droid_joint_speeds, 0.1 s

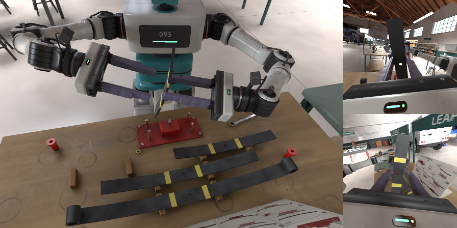R joints 102 51 -83 90 -26 52 -39, 517 -52 391, 12 96 -25, 94 -19 -27, 66. L joints 85 38 -75 77 -5 60 -66, 520 3 382, -13 -98 12, -95 16 28, 45. Torso joints 345. Base. Camera 930 -21 743, -66 5 -75, 4 100 3

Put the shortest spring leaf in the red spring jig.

[0.02, -0.03, 0.00, -0.02, -0.01, -0.01, 0.03, 0.48, -0.09, -0.06, -0.04, -0.29, 0.49, 0.19, -0.37, 0.73, -0.003, 0.000, 0.000, 0.00]
